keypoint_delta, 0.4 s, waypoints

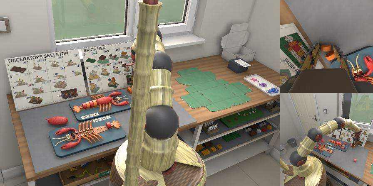R 49 961 1490, 0 100 0, 7 0 -100, 54. Base. Camera 1000, 5 56 83, 100 -9 0

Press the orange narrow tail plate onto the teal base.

R500500500504501460498501539 B500500500
